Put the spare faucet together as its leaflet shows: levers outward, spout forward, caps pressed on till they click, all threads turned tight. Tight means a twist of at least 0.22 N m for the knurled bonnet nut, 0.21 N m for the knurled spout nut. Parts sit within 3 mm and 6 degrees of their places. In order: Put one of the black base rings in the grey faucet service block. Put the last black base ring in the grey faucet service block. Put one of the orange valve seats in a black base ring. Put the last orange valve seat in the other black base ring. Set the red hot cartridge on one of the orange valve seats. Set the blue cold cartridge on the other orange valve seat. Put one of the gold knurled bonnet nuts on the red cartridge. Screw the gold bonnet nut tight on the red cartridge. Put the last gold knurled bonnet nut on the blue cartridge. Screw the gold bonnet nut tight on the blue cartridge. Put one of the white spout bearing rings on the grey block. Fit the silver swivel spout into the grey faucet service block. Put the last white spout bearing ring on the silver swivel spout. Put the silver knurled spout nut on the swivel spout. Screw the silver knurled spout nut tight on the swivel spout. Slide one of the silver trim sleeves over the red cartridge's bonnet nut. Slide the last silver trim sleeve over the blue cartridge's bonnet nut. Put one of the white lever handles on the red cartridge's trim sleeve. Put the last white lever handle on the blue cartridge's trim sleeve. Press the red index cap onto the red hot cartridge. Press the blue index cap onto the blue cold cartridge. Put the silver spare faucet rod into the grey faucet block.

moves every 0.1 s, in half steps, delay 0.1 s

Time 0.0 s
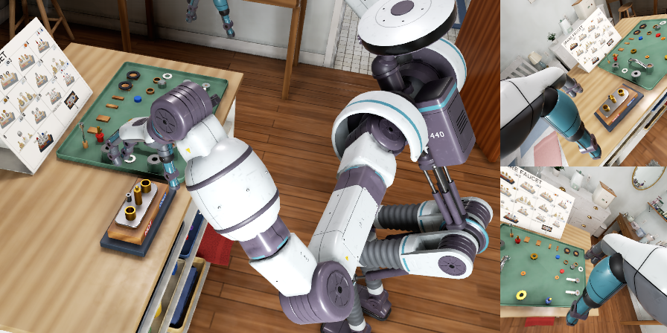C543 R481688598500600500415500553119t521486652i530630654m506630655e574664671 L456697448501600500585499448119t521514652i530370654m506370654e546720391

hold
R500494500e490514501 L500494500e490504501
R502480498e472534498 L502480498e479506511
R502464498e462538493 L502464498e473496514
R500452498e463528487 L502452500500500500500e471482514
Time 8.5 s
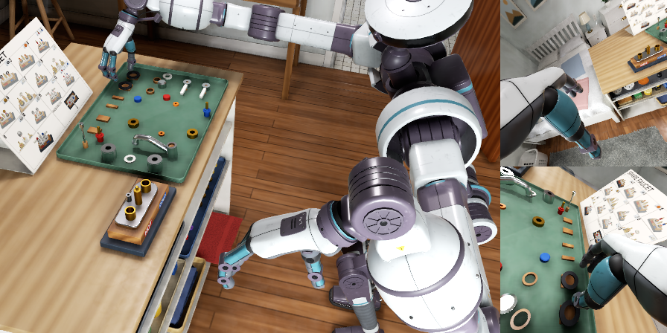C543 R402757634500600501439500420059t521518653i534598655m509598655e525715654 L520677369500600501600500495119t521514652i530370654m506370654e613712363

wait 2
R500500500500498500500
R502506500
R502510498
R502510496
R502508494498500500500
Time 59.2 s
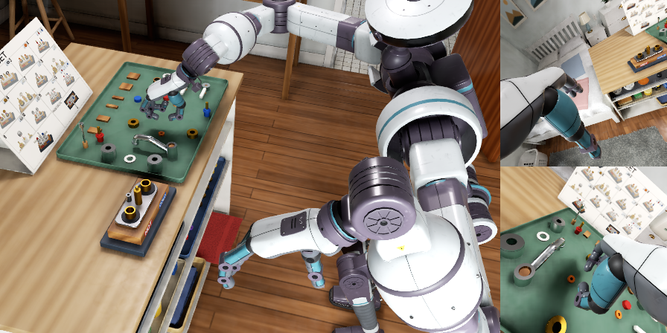C543 R446761573500600500400500503014t524534633i526583635m509554593e537714669 L520677370500600501600500495119t521514652i530370654m506370654e613712363

R500522504
R500512500
hold
hold
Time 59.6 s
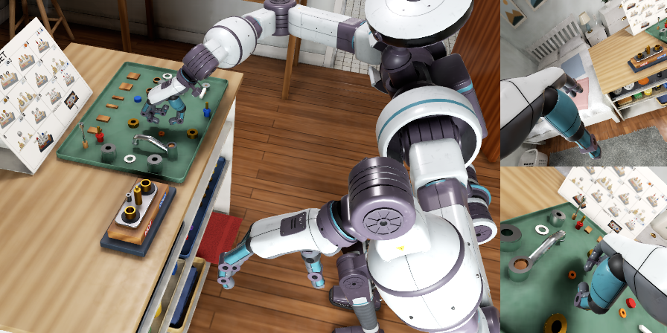C543 R446765574500600500400500504014t524534633i526583635m509554593e538716669 L520677369500600501600500495119t521514652i530370654m506370654e613712363

hold
R500502500
R498506496498498502500
R496508494
R496508494500500500500
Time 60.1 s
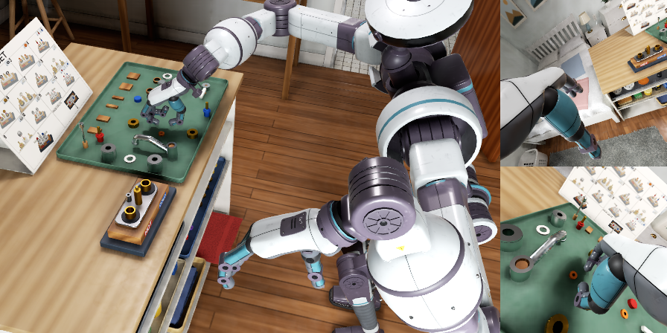C543 R446766574499600500400499503014t524534633i526583635m509554593e538717669 L520677369500600501600500495119t521514652i530370654m506370654e613712363

R497508492
R497506490
R497506490
R497506490
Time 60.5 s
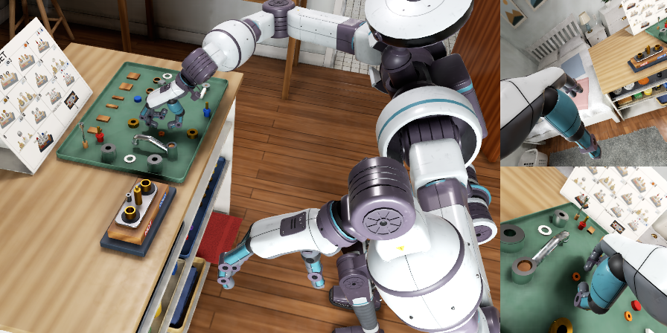C543 R445767572500600500400500503014t524534633i526583635m509554593e537717667 L520677369500600501600500495119t521514652i530370654m506370654e613712363

R497506492
R495506492
R495506492
R496508494
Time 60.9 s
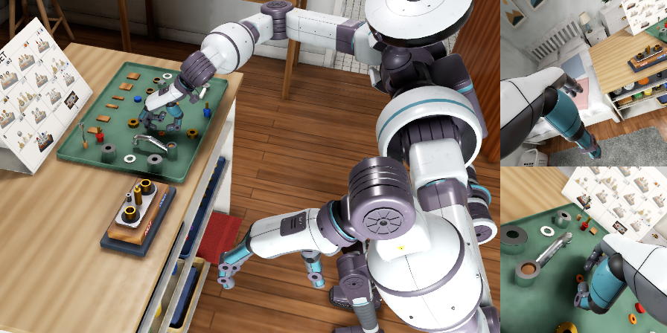C543 R444769570500600500400500503014t524534633i526583635m509554593e535718666 L520677369500600501600500495119t521514652i530370654m506370654e613712363

R498508496
R500510498e500498500
R500508500
R498506500
